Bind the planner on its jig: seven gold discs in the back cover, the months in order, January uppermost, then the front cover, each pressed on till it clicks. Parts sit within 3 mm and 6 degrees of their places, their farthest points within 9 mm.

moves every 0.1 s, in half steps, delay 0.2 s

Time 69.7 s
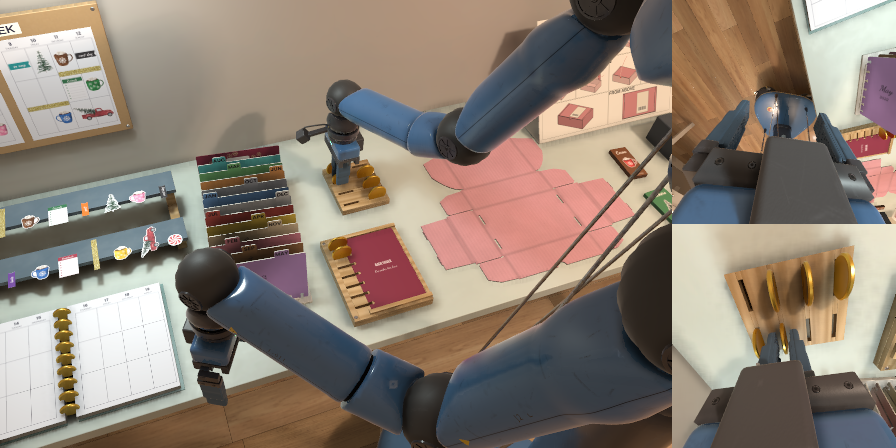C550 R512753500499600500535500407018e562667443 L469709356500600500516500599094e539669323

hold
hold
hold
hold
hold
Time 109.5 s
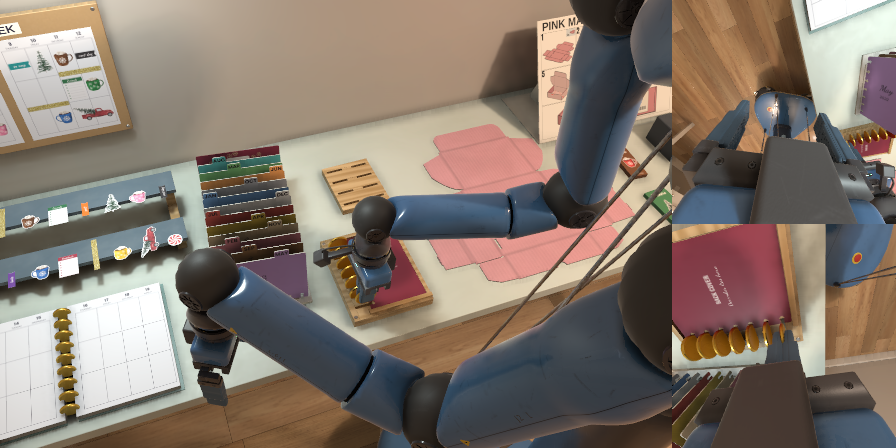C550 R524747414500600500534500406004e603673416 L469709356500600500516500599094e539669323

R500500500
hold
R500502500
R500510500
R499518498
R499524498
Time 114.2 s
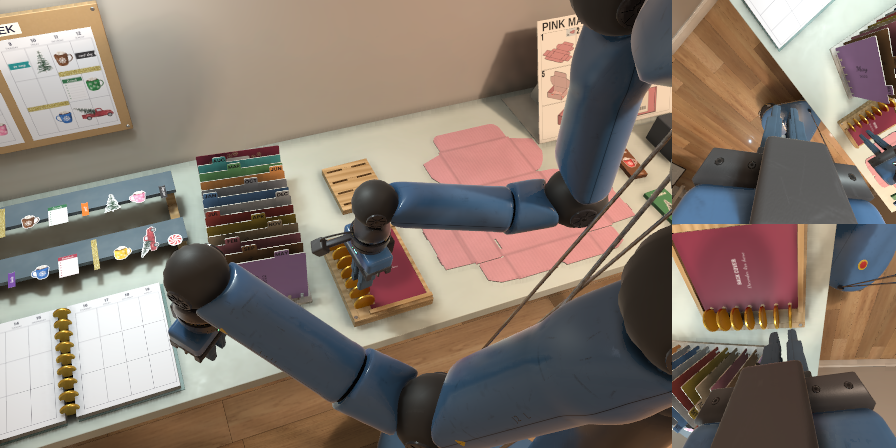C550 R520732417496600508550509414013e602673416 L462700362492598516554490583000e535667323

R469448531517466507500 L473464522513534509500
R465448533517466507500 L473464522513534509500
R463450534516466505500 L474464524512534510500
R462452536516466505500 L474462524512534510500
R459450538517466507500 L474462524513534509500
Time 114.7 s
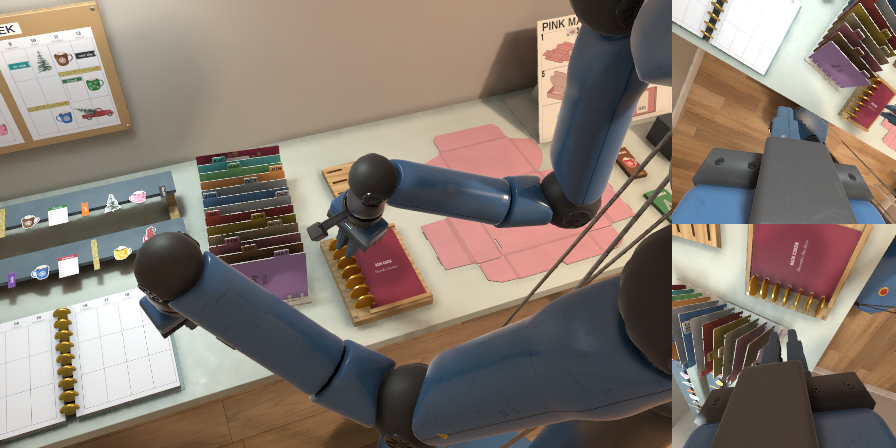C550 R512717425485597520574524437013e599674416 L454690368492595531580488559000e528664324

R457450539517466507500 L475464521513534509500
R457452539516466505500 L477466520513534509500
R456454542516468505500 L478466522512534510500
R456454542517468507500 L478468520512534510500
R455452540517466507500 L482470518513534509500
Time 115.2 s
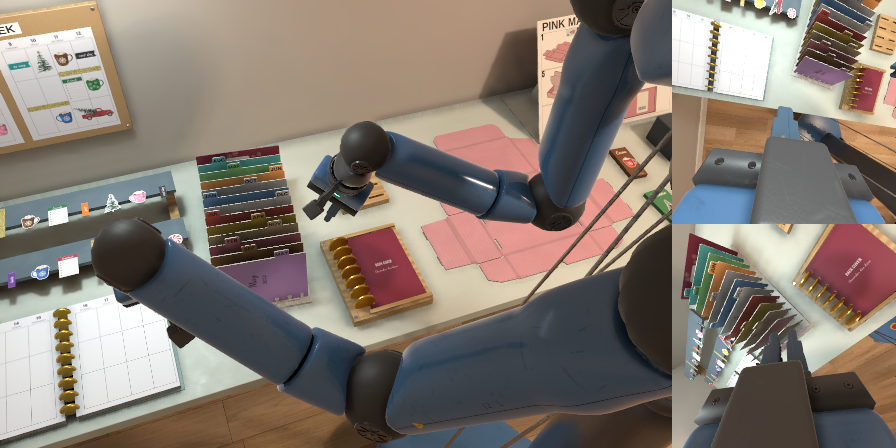C550 R500704436472592527588536468013e592675415 L447680375496590544595490529000e519658326

R453454541517466507500 L486474516513534509500
R453454541517466507500 L487476515512532510500
R453454541517466507500 L490482512511528508500
R453456541516466505500 L493486508508522507500
R453456541516466505500
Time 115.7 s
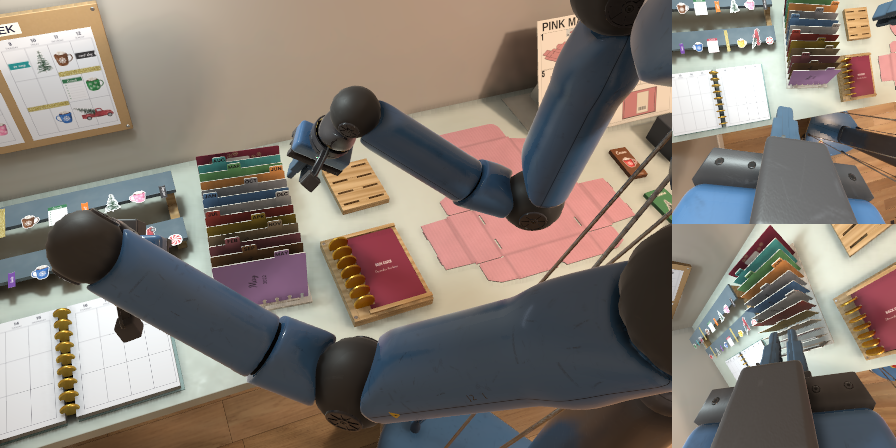C550 R487691447457585530590544504013e583675416 L443673379504584554600498497000e511652326

R453456541517466507500
R455458540517466507500 L502500499500500500500
R456458537516466505500
R456458537517466507500
R456460537515466508500
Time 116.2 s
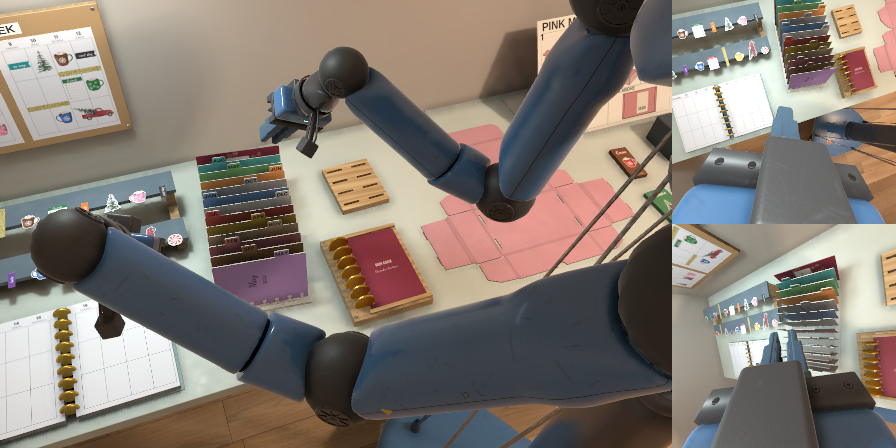C550 R475679458443578526580546539013e572674421 L442672380506583556599500489000e511652326

R458462536514466506500
R459462534517466507500
R460464533517466507500
R462466532516466505500
R465466528516466505500 L500498500
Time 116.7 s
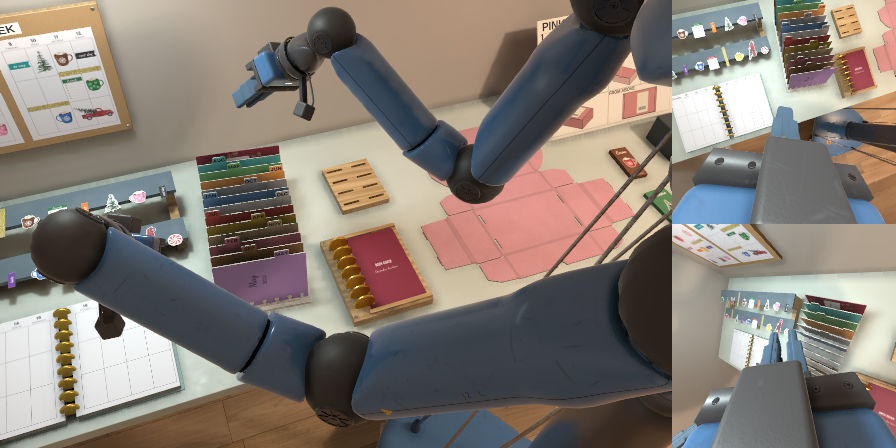C550 R463669468431570516559542569013e562671429 L442672380506583556599500489000e511652326

R468470525517468507500
R469472524515468508500
R473474522515466508500
R476476519517466507500
R480480514516468505500
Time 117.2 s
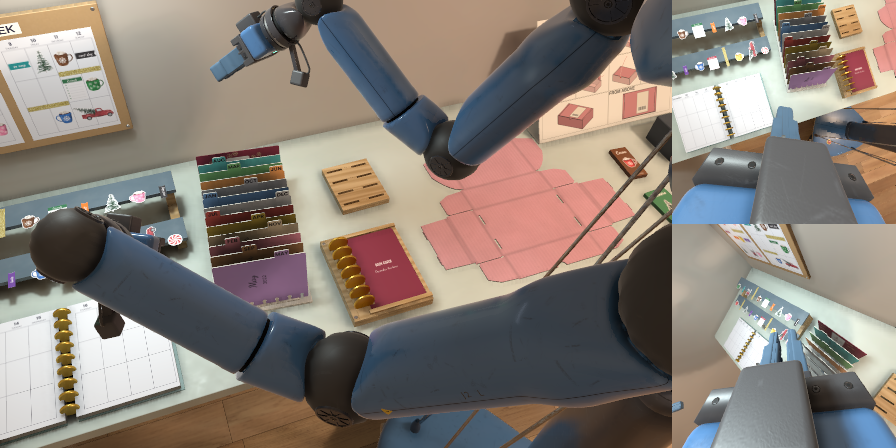C550 R453660476424564503531533589013e553666438 L442672380506583556599500489000e510652326

R485484510514470506500
R488488508512474505500
R494494505508486503500
R499496503503496501500
hold
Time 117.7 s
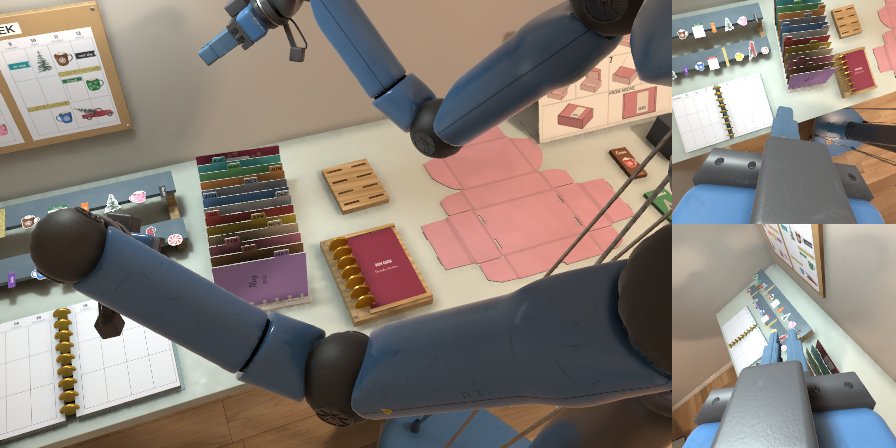C550 R448656479421561490504521598013e549662444 L442672380506583556599500489000e510652326

hold
hold
hold
B498499501
B493497504
B485493508
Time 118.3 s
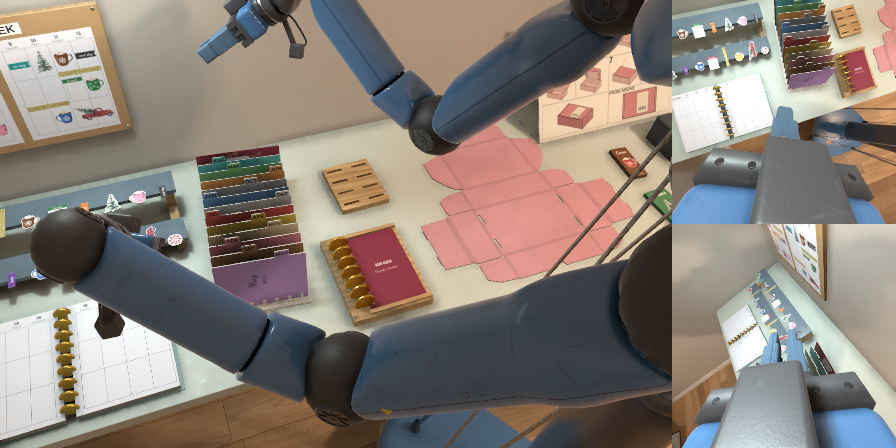C550 R448656479421561490503521598013e549662444 L442672380506583556599500489000e511652326

B476489512
B468485516
B462482519
B457479522
B452477524
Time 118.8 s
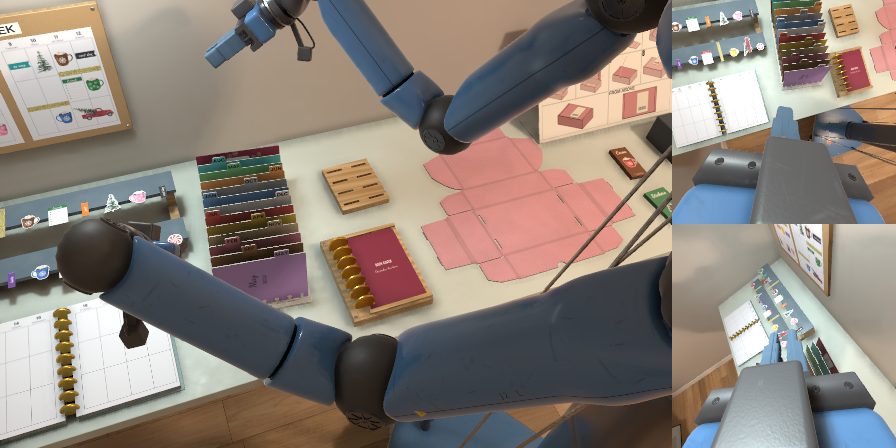C550 R455656476422561486499521598013e560662446 L453672377504583556600500494000e527651326

B449476526
B448475528
B447474529
B446473528
B448474527
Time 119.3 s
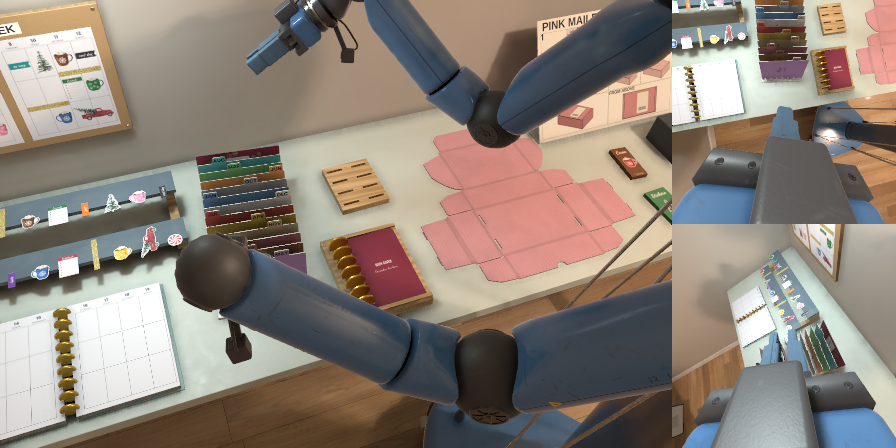C550 R474656471423561479489521597013e581662451 L482672372498583556600500504000e561652329

B451476525
B454478523
B459481521
B465484519
B472487515
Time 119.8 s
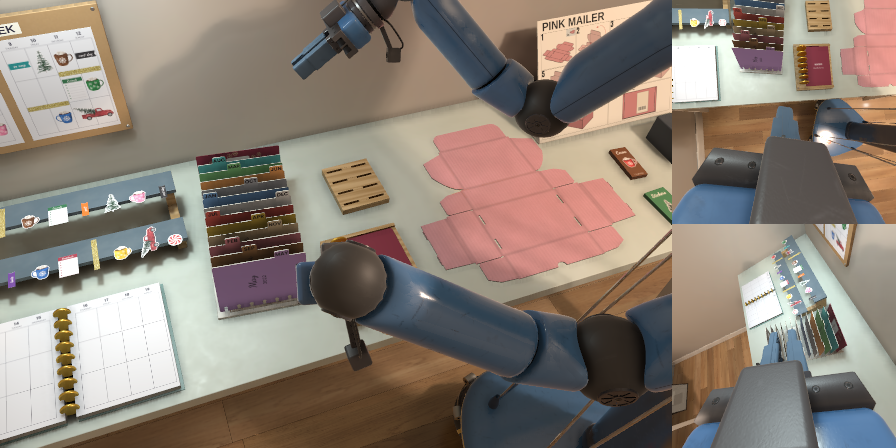C550 R493656469426560471480521596013e600662459 L510671371492583556599501513000e592652335

B479490511
B487494507
hold
hold
hold
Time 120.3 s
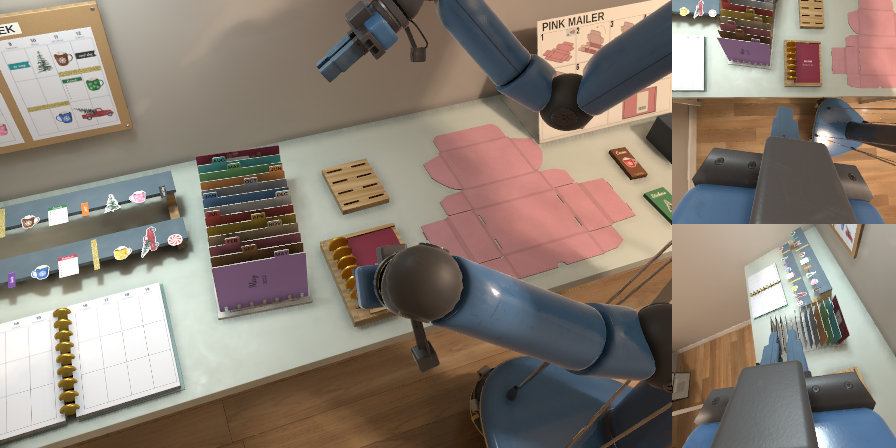C550 R501656468427560468476521595013e607662462 L523671371489583555598501518000e603652338

hold
hold
hold
hold
hold
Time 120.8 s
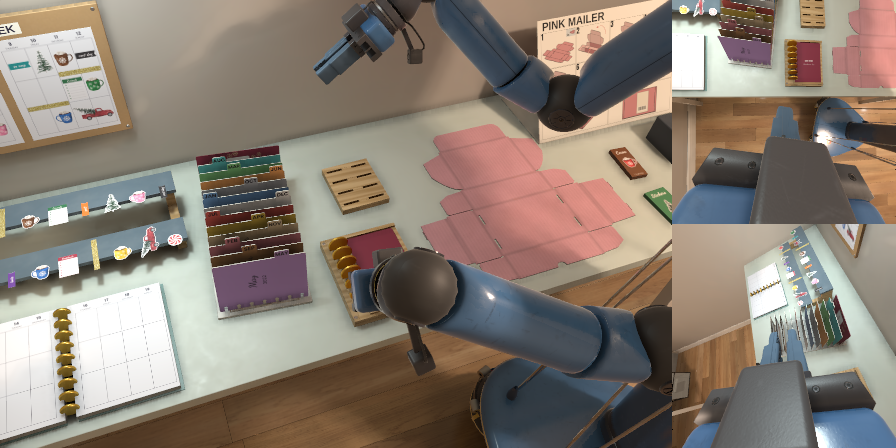C550 R500656467427561468476521595013e607662461 L522672370490583555598500518000e603652338

hold
L498502498
hold
R502504500 L502504500
R502512502e500514500 L502512502e500514500
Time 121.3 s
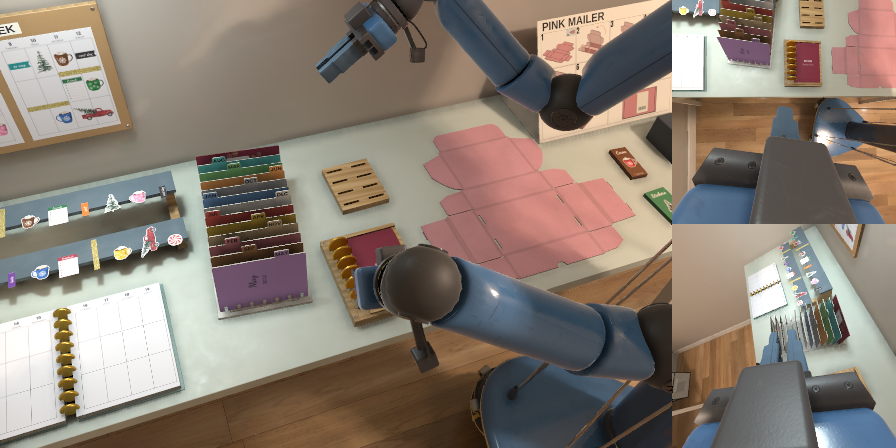C550 R500656467427561468476521595013e607662461 L522672370490583555598500518000e603652338

R502524502e498526500 L502522502e498526500
R500532500e498536500 L500532500e498536500
R498540498e500540500 L498540498e500540500
R498550498e504544499 L498550498e502544500
R500552500e504544499 L500552500e502544500
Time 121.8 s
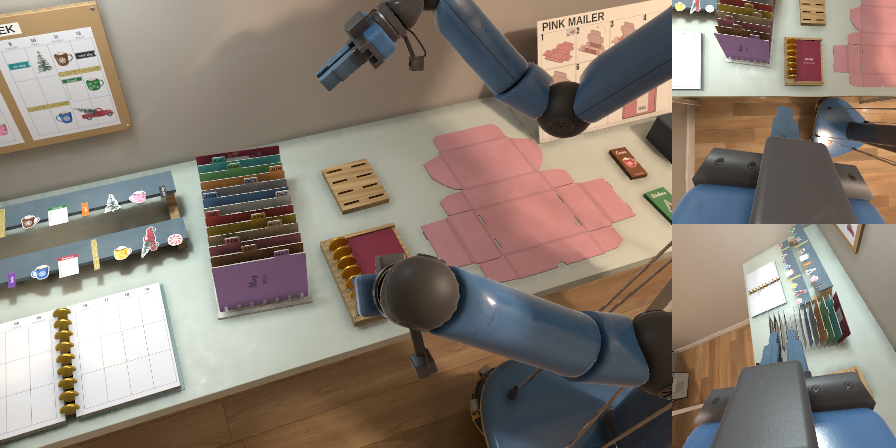C550 R501662467427561468476521595013e607669461 L522678370490583555598500518000e603659338

R502542500e502542500 L502544500e502542500
R502538502e500540500 L502538500e500540500
R502538502e500540500 L502538500e500540500
R500540500e500540500 L500540500e500540500
R500538498e500540500 L500540500e500540500
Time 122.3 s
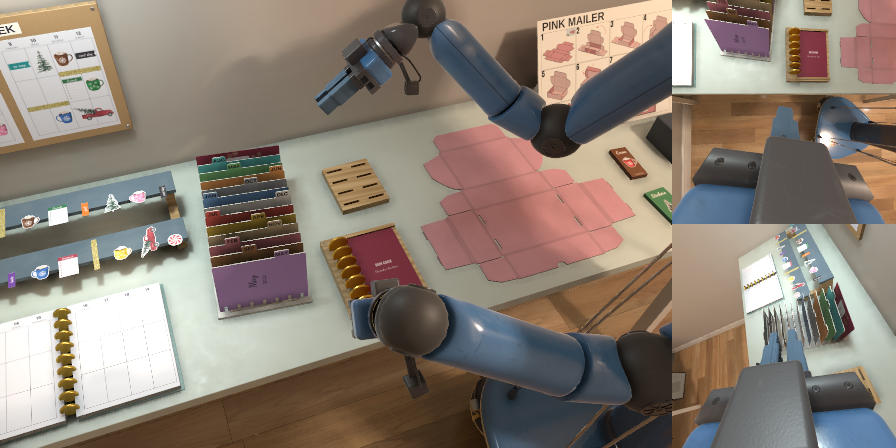C550 R500675467427561468476521595013e608681461 L522691370490583555598500518000e603671338

R500536500e498540500 L500536500e500540500
R500538500e500540500 L500538500e500540500
R500538500e500540500 L500538500e500540500
R502540500e500540500 L500540500e500540500
R502540500e500540500 L500540500e500542500
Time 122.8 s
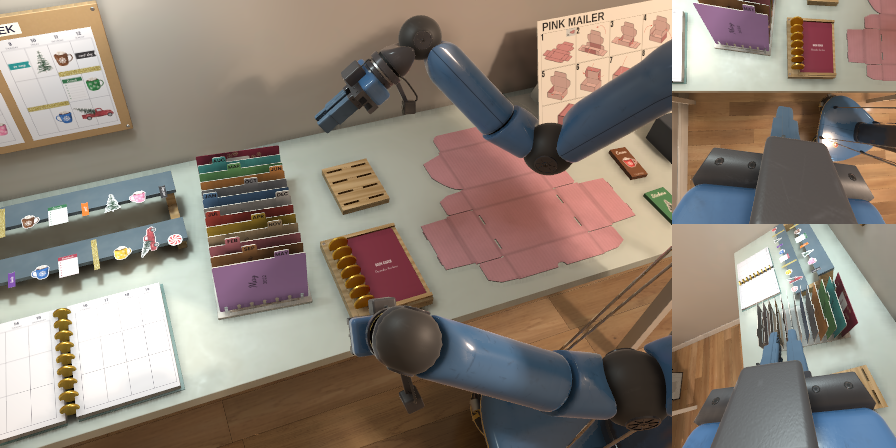C550 R500686467427561468476521595013e607692461 L522702370490583555598500518000e603682338

R500542500e500542500 L500542500e500542500
R500540500e500542500 L502540500e500542500
R500538500e500540500 L502540500e500542500
R500540500e500540500 L500540500e500540500
R500540500e500540500 L500540500e500540500
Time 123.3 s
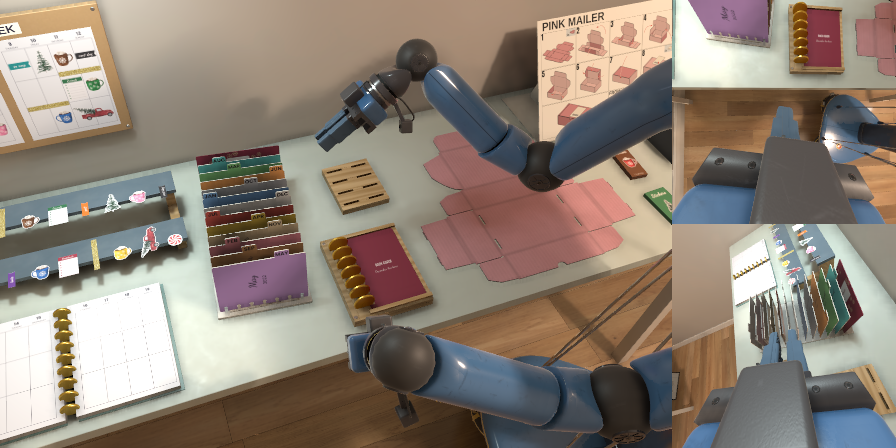C550 R500698467427561468476521595013e608704461 L522713370490583555598500518000e603693338

R502538500e500540500 L500536500e500540500
R500538500e500540500 L500538500e500540500
R500538500e498540500 L500538500e500540500
R500532500e496538501 L502532500e498540500
R502522500e494532503 L502522500e496534501
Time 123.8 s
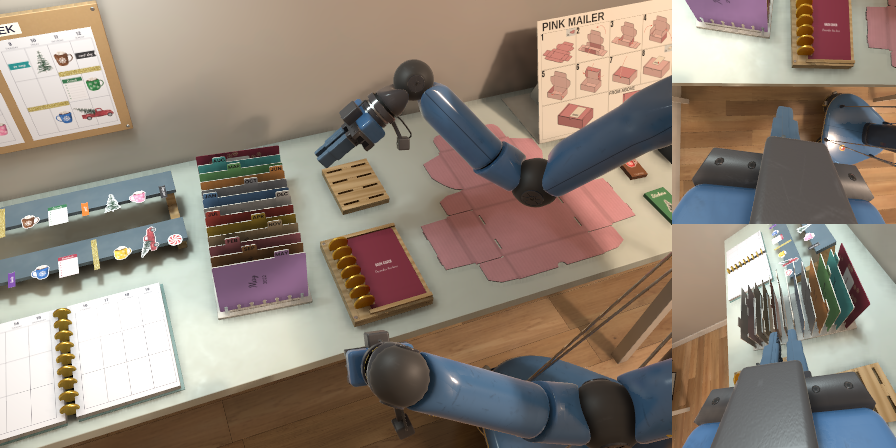C550 R500709467427561468476521595013e607715461 L522725370490583555598500518000e603704338

R502512500e496520501 L500512500e498518500
hold
hold
hold
hold
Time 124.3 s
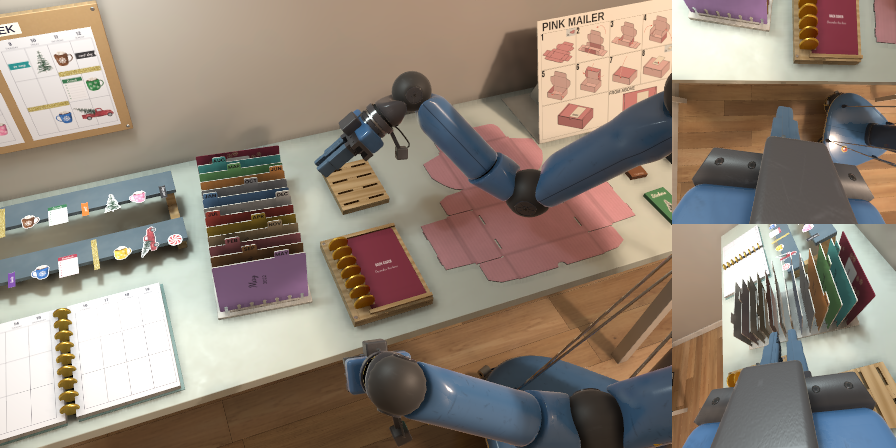C550 R500713467427561468476521595013e607719461 L522729370490583555598500518000e603709338

hold
R480512500
R459522499
R449528497
R446532493
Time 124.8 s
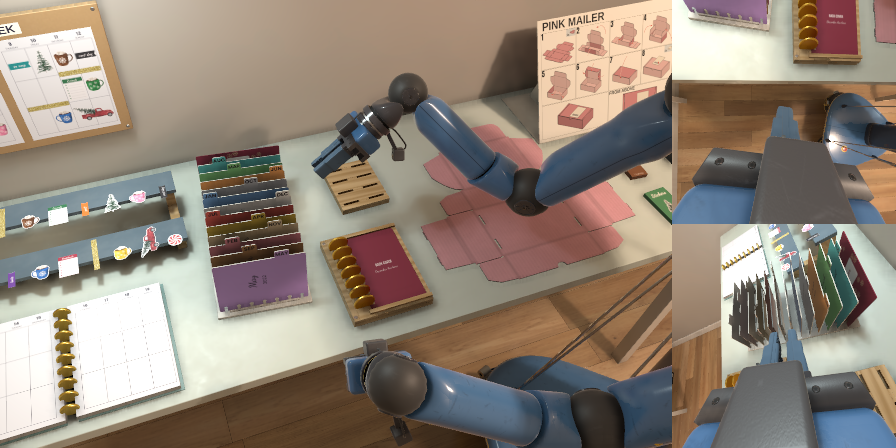C550 R496715467427561468476521595013e605718462 L522729370490583555598500518000e603709338

R449536487
R454536482
R460534481
R467530484
R480518491
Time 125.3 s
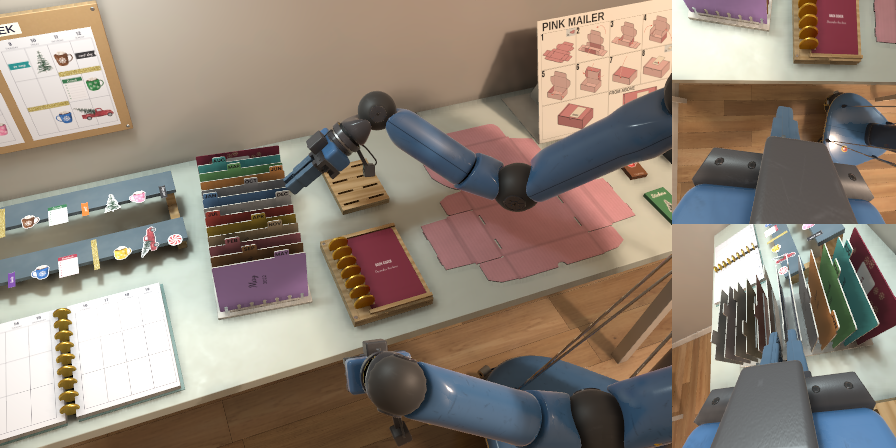C550 R482725463427561468476521595013e598714460 L522729370490583555598500518000e603709338

hold
hold
R502498500500500500487
hold
R500500500
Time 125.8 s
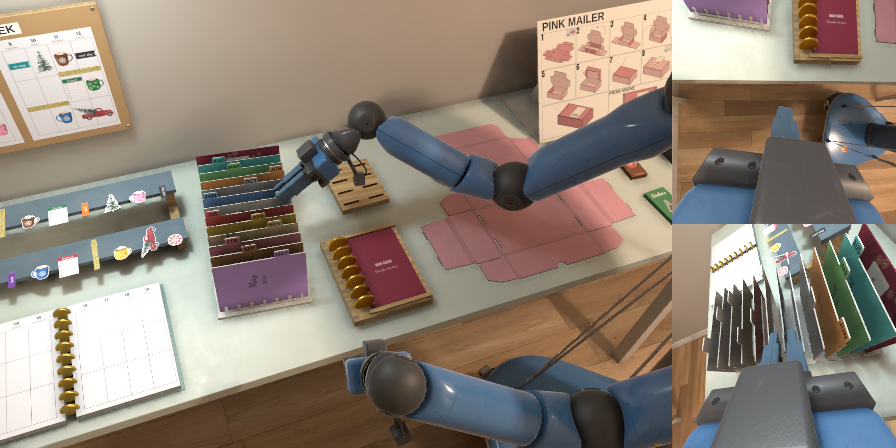C550 R480727462427561468476521595013e597713460 L522729370490583555598500518000e603709338

hold
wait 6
R502498500
hold
hold
hold
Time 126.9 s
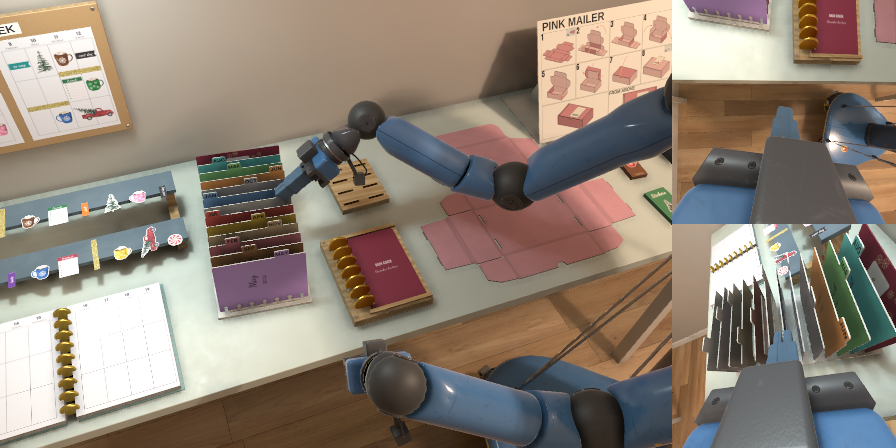C550 R480727462427561468476521595001e597713460 L522729370490583555598500518000e603709338

R505484503
R510466508
R515446514
R519434517
R520428521
R520428523
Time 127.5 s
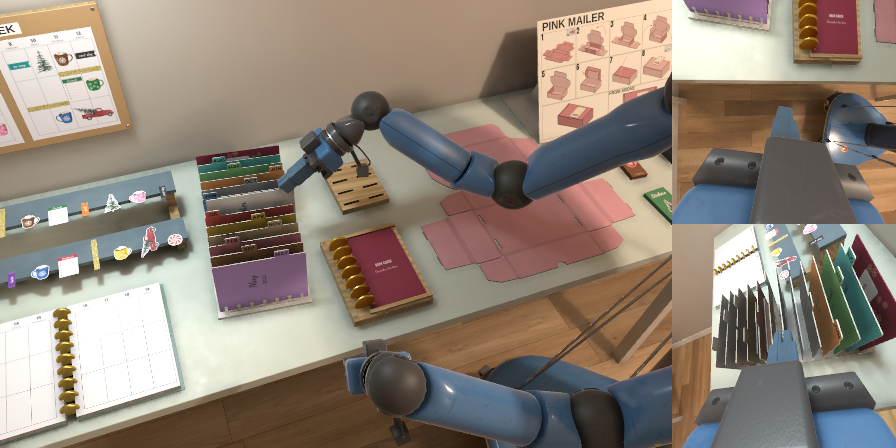C550 R482719464427561468476521595001e596712462 L522729370490583555598500518000e603709338

R522426521
R522426521
R520426521
R522430519500502500500
R528446509494508503500
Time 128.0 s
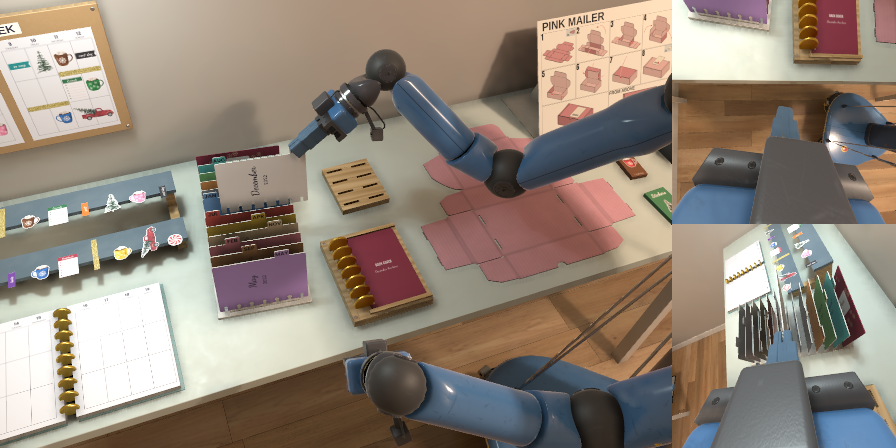C550 R488701470427561468476521595001e593709466 L522729370490583555598500518000e603709338

R532466498489514506500
R536484486483520509500
R541496479480526512500
R546508472480528512500
R549516467480528512500
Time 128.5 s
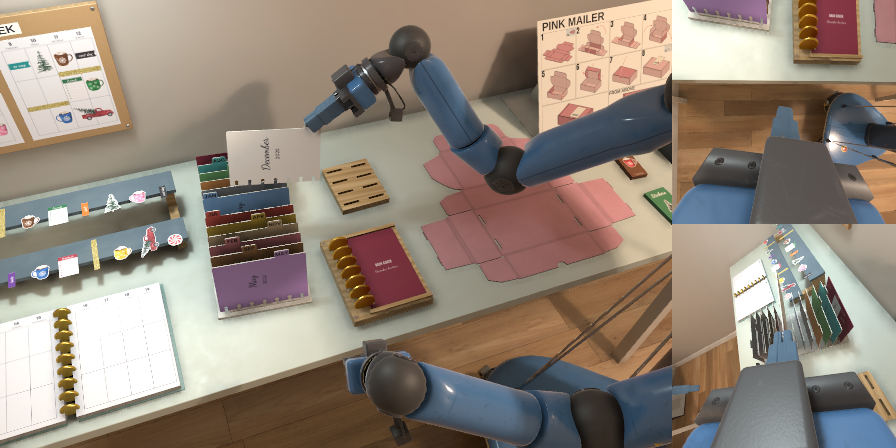C550 R497688470420554472487529595001e599714465 L522729370490583555598500518000e603709338

R551522467478528512500
R551528465478528512500
R553530464478528514500
R557532464478528514500
R559534463480528514500
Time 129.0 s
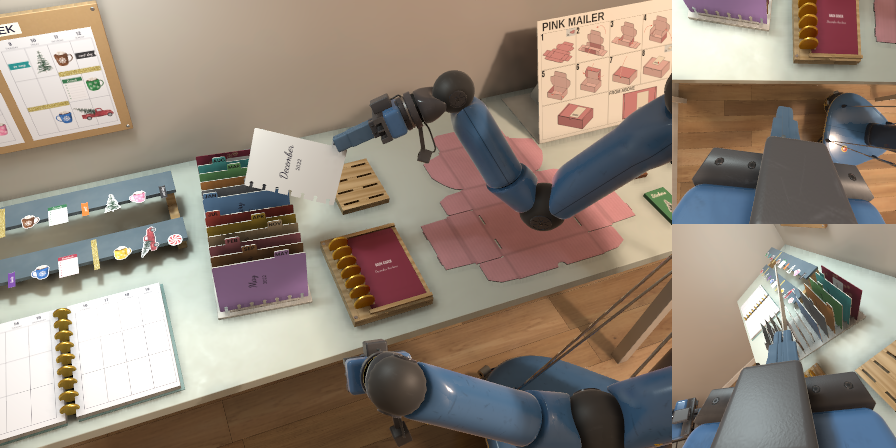C550 R510694461409540486508548588001e622727452 L522729370490583555598500518000e603709338

R557536466480528512500
R559538465480528512500
R559538465480528514500 L501500504
R559540465478528516500 L505506519
R559540467478528514500 L509510537
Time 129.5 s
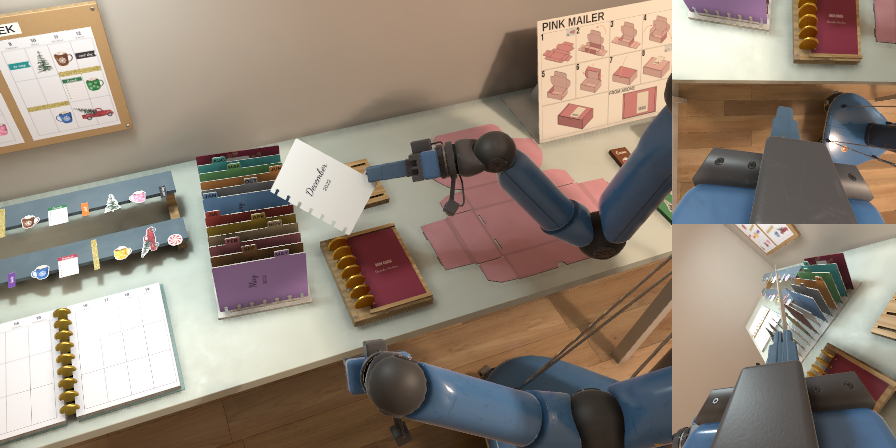C550 R527704452404528506523565572001e652732445 L522729370490583555598500518000e603709338

R559544467480526512500 L511512549
R557548468477526510500 L512514555
R555550466477526510500 L512516557
R555548468478528512500 L512516557
R552548471476528514500 L514516556
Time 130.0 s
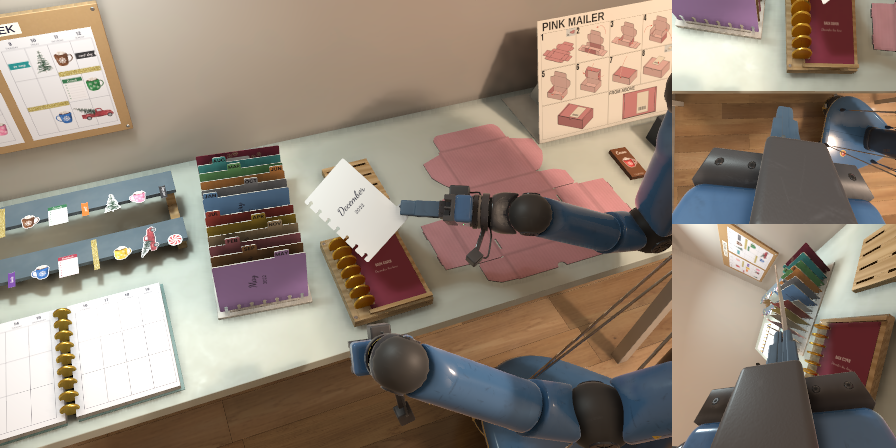C550 R543716442405520525531581550001e671729453 L525732382490583555598500518000e606711343

R550548471476528514500 L512516559
R546546474476528514500 L512516557
R539546477478528512500 L512516555
R529546481481524505500 L511514551
R521544482484518499500 L512510543
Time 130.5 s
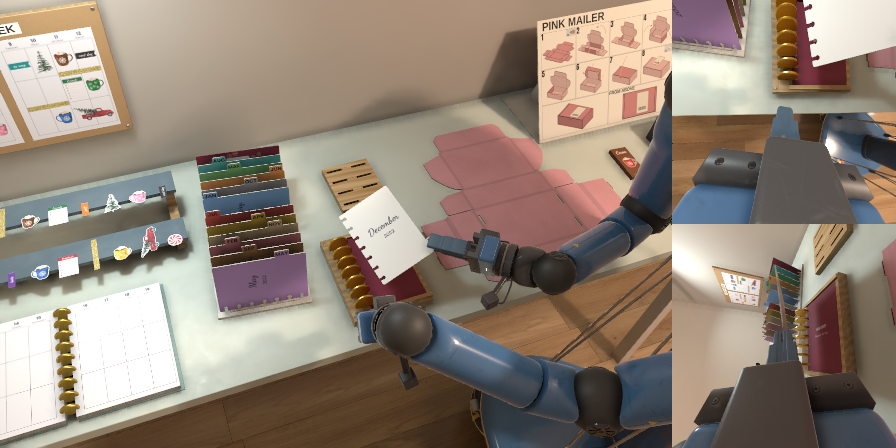C550 R557730434412516545529593524001e667729460 L528737398490583555598500518000e609712350

R510534488489510498500 L506506523
R499522496
R498510500 L500498500
L500498500
R500500500
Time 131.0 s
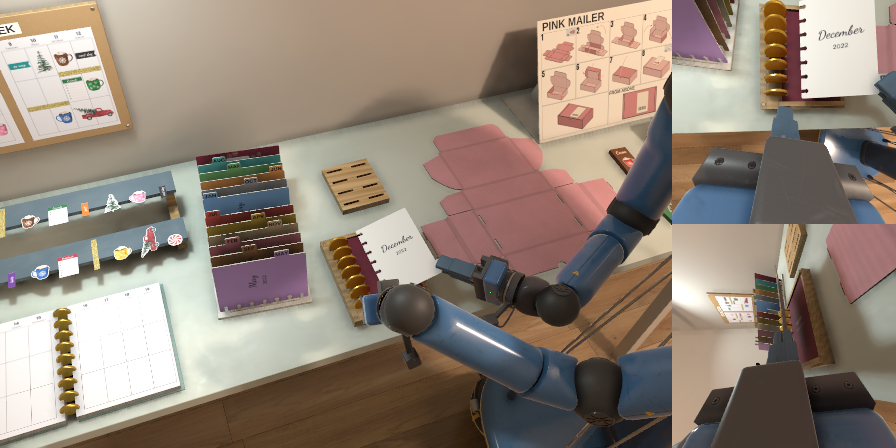C550 R560739430417520553530595511001e663730458 L530739405490583555598500518000e610713352

hold
R498502500 L501500504
R491510495 L501500526
R484520491 L501500553
R478518490 L503502577
R476512492 L501502589502500500500
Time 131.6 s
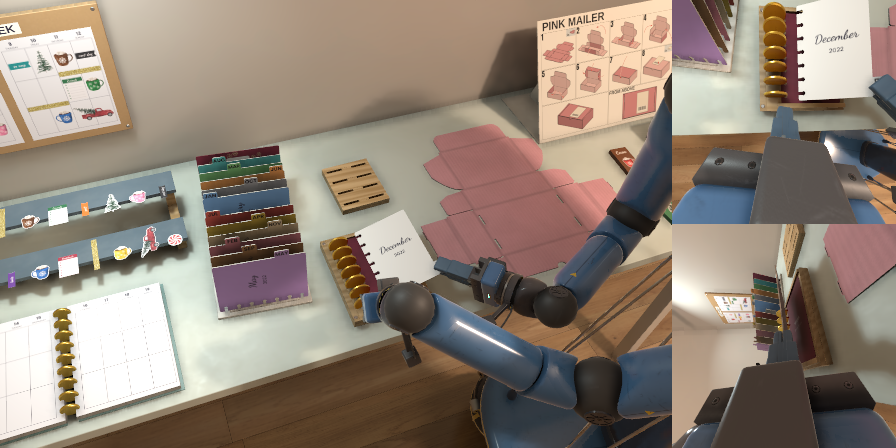C550 R559741430417520553530595511001e662731456 L530739409490583555598500518000e609712355

R478506492 L499508587
R481502493 L497516578
R489500496 L494526558500500500500
L490530536
L493520516
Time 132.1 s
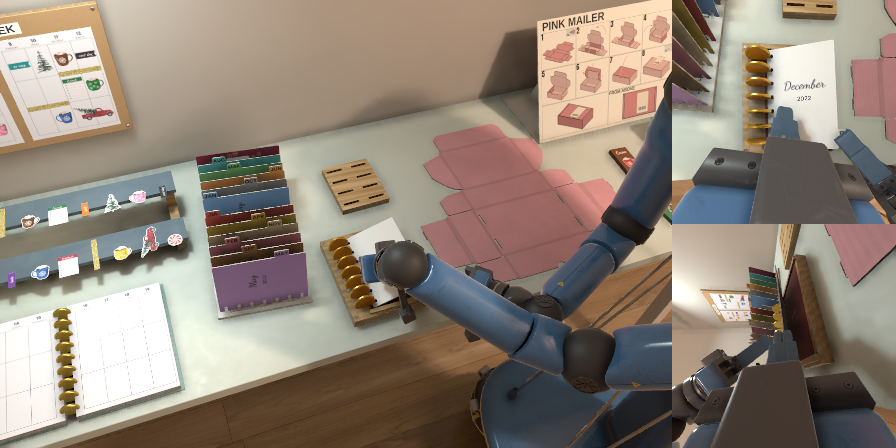C550 R553743428417520553530595511001e658731453 L529742431490582556598500517000e606706365

hold
hold
hold
L500512502
R500500500500500500512 L500522502
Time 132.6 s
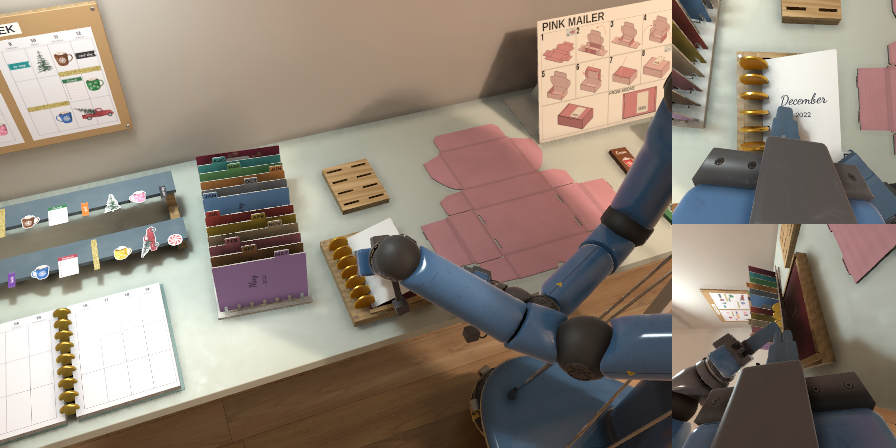C550 R553743427417520553530595511001e658731453 L528745434490582556598500517000e605705366

L500516502
hold
hold
hold
hold
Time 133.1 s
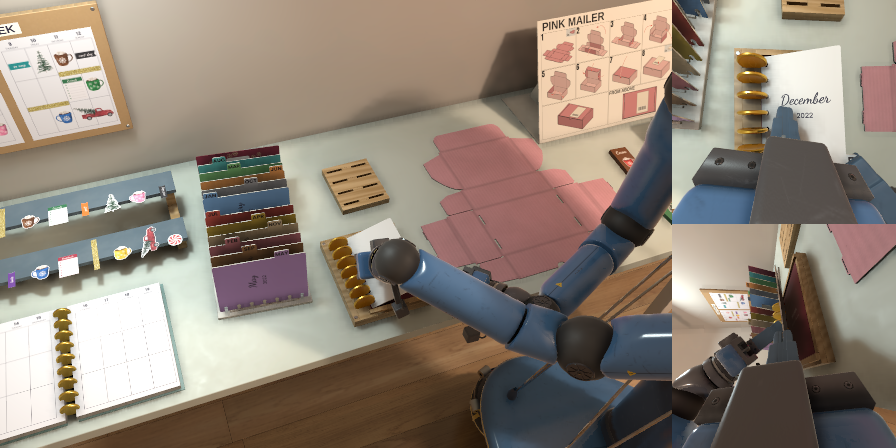C550 R553743428417520553530595511003e658731453 L528748435490582556598500517000e605705366

hold
R506508501502500500500 L502504500
R515516503502500502500 L502508500
R519518507502500502500 L502508500
R524514510502500502500 L502510500
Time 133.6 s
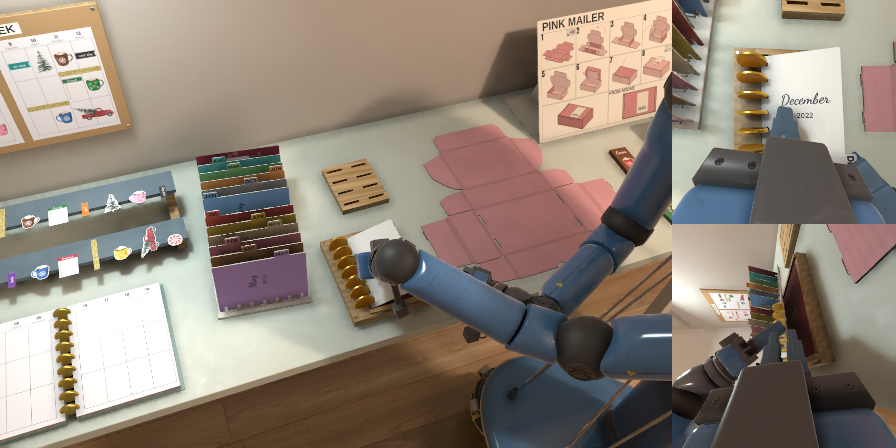C550 R554745428417520553530595512013e659731454 L528749435490582556598500517000e606705366

R528504511 L502510502
R530494511502500500500 L502512502
R521488513505494495500 L500518502
R509484515511488492500 L501524504
R495482515514484487500 L501528504
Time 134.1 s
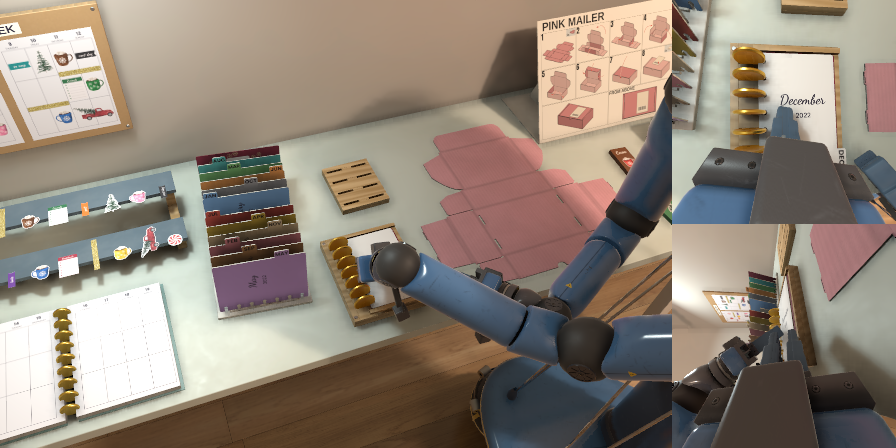C550 R561746430417518553530594514013e664730460 L529751435490582556598500517000e606705366

R480482516516478485500 L499534506
R469482518520474484500
R461482519521474482500 L501530504
R454480518521474482500 L501510504
R450478517519472482500 L500482500
